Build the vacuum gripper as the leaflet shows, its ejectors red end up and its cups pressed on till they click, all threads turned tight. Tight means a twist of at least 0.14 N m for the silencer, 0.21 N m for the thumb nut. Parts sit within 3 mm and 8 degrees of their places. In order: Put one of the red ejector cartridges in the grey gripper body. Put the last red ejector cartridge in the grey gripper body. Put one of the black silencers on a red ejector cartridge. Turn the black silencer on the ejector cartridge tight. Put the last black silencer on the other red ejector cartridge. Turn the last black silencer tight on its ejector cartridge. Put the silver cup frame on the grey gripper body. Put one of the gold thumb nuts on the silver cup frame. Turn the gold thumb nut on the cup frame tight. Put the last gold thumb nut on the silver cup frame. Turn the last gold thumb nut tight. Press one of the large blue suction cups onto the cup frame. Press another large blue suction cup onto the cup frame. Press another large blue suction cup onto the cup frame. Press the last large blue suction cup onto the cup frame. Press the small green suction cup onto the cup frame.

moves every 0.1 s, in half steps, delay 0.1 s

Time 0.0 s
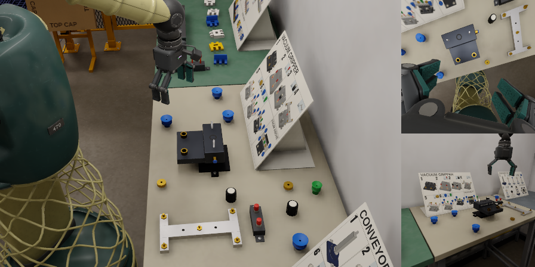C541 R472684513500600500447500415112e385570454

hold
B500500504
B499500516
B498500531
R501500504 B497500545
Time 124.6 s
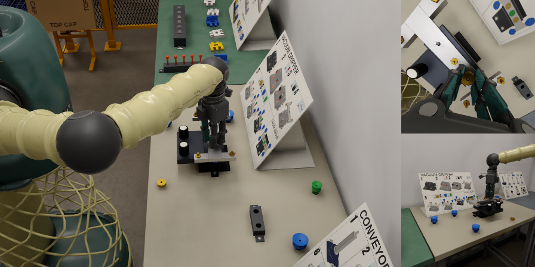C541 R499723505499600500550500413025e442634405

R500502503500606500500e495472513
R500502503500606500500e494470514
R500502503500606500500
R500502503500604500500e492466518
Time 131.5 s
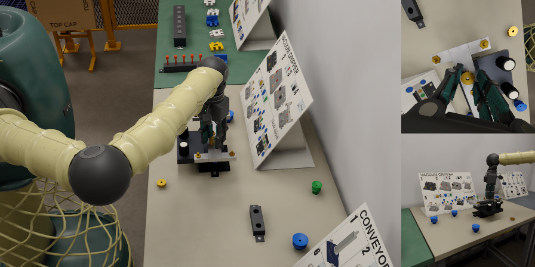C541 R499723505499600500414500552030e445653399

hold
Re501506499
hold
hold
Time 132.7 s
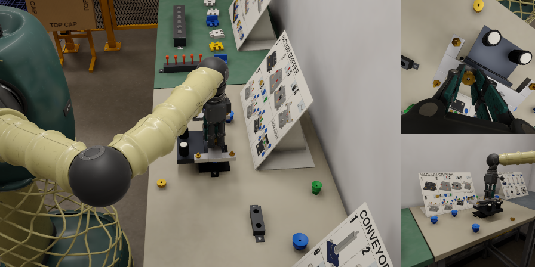C541 R500723505500600500484500599025e445651399

R499500501501604501500e498486504
R499500501501604501500
R499500501500604500500e497480506
R497500503500604500500e497482506
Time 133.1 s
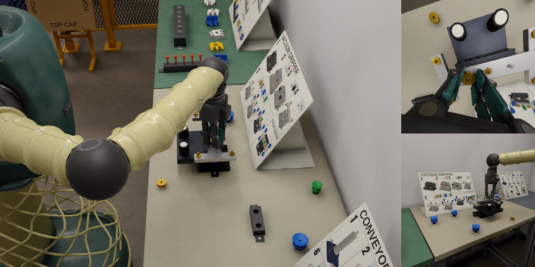C541 R500723505499600500558501582025e444647400

R497500503500604500500
R499500501500604500500e497478506
R500500503500604500500
R500500503500604500500e498478510
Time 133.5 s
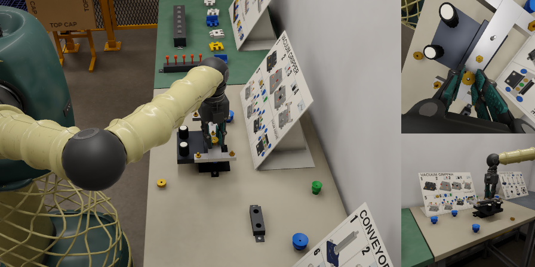C541 R500723504499600499598501518025e443643401

R500500503500604500500e495480507
R500500503500604500500
R500500503500602500500e497478508
R500500503500602500500
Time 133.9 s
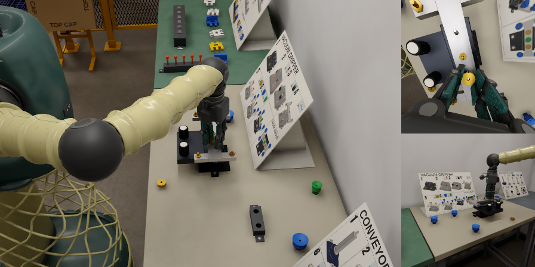C541 R499723505499600499583500444025e442637403

R501500501500604500500e495474510
R501500501500604500500
R501500501500604500500e495474513
R501500501500604500500
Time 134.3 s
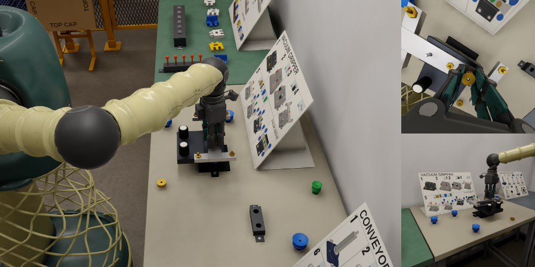C541 R499723505499600500520500402025e442631406

R501500501500606500500e494470514
R501500501500608500500
R500500500500608500500e492466518
R500500500500608500500e492466518
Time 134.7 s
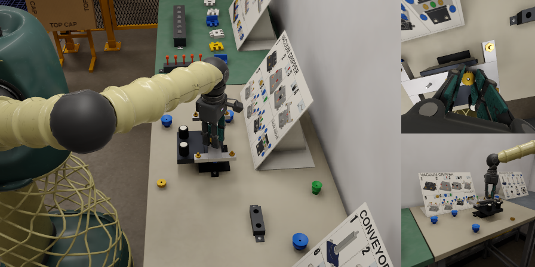C541 R499723505499600500445499417025e440625409

R500500500500608500500e492464521
R500500500500608500500e492460527
R500500500500604500500e490462528
R499500499499592501500e490464528
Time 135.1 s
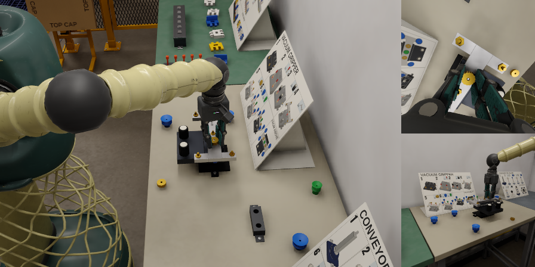C541 R499723505499600500402499482025e439617414

R499500499499578501500
R499500499499562501500e483434556
R497500500499546501500e476408587
R497500500497534500500e472406599
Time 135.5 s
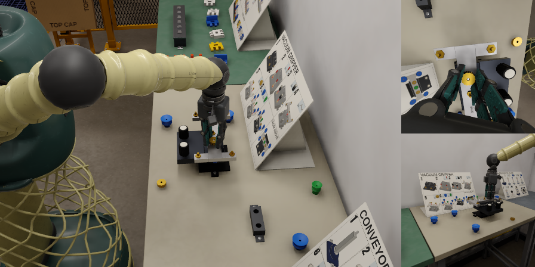C541 R500723505499600501408499539025e436607421

R497500500497524500500e477430584
hold
hold
R500500500500502500500
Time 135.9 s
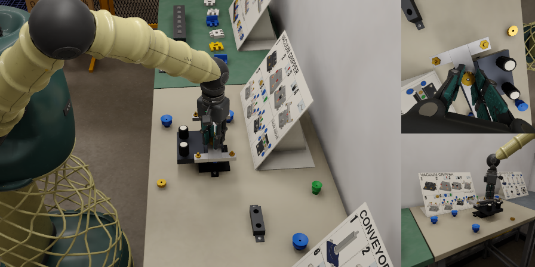C541 R500723505499600500416499555025e432593436

hold
hold
R499500501500508500500e493478531
R499500501500516500500e485462557
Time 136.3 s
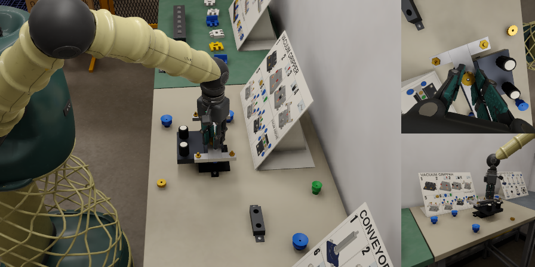C541 R500723505499600500417499556025e432593437

R499500501497520500500e484460566
R500498500497520500500e485464563
hold
R499498499500506500500
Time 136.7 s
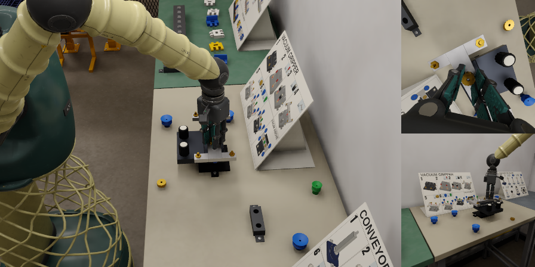C541 R500723505500600500424500565025e429586448

hold
hold
R500500500500500500500
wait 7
R500500500500500500511
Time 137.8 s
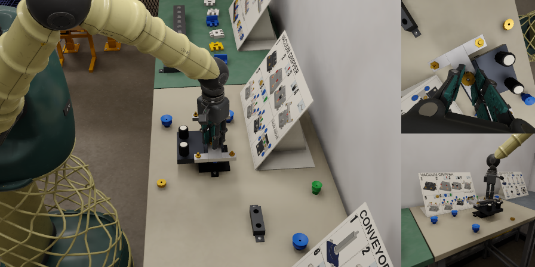C541 R500723505500600500424500565025e429585449

hold
hold
hold
R499496501500496500500
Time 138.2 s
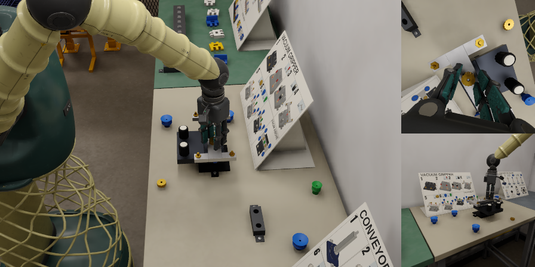C541 R500723504500600500424500565036e429585449

R500484500500482500500e488486514
R499472499500466500512e479476522
R493466501500454500500e474476516
R486470497500444500500e477486486
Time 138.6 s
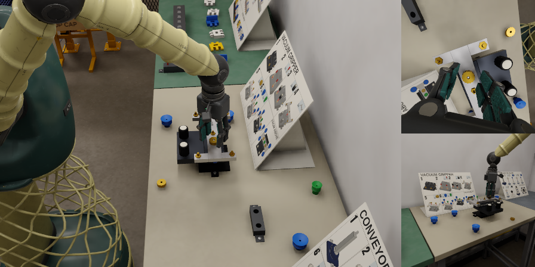C541 R499719504500600500414499551048e426583451

R472474485500428500500e478502444
R460480477500416500500e478514414
R447490472500408500500e479524403
R442502469500408500500e480530401
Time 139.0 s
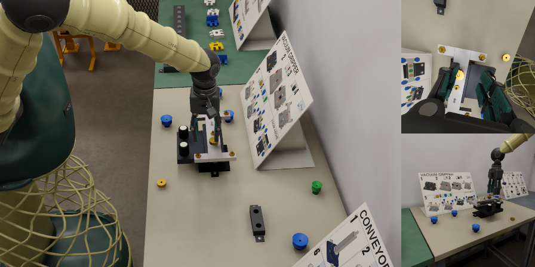C541 R493714501500600500400500498048e421582442

R442512466499408501500e481536406
R442520466499408501500e485542410
R443526471500408500500e488544416
R445530472500408500500e491546425
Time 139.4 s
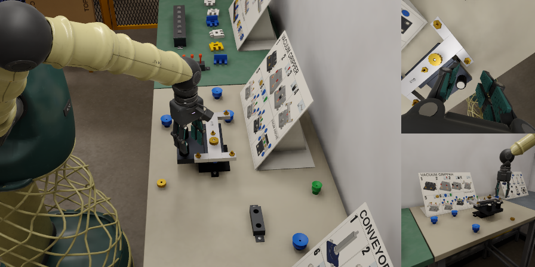C541 R480717494500600500425500434048e417590421

R446534476499408501500e494550432
R447540481499408501500e498550439
R448544485500408500500e504550448
R452546489500408500500e508548455
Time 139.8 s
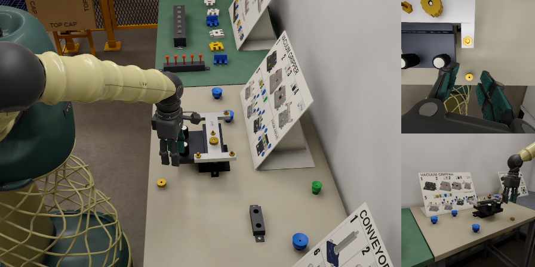C541 R468725489500600500484500401048e415600406

R459550494499408501500e516550464
R469552496499410501500e520548474
R477548499500418500500e522542483
R484542501500428500500e522536488
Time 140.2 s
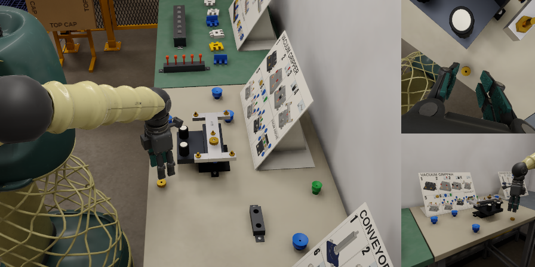C541 R460736488499600500550500413048e418610398

R490536501500444500500
R496530501500462500500
R499520501500482500500
R500514500
